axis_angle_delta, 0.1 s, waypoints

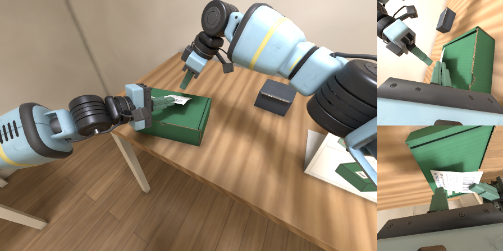R 652 20 1001, 6 44 -90, -96 27 7, 0. L 574 61 995, 60 -75 -28, -33 9 -94, 0. Base. Head 1 47. Camera 197 1 1299, 68 1 -74, 1 -100 0

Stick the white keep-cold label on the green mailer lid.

right position: -0.4 0.5 -1.6; rotation: -0.90 -0.44 -0.01 3.6
left position: -0.8 0.5 -2.0; rotation: -0.06 -0.15 -0.99 1.8; gripper: 0.0
base: 0.0 0.0 0.0
head: 0.9 0.5
